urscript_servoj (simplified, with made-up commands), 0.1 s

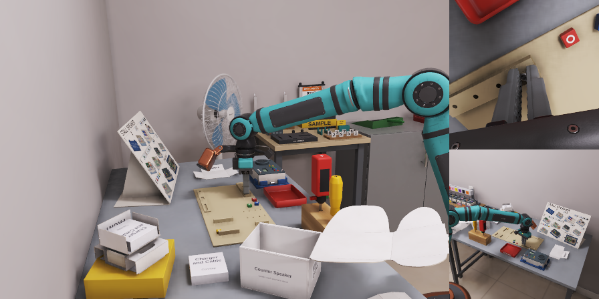R joints 42 15 93 0 72 -23, 611 -491 29, 0 0 -100, 32 95 0, 8. Camera 998 720 515, -24 -94 -26, -96 26 -4
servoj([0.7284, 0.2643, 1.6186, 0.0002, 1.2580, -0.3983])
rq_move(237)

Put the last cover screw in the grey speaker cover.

servoj([0.7307, 0.2583, 1.5942, 0.0003, 1.2882, -0.4006])
rq_move(255)
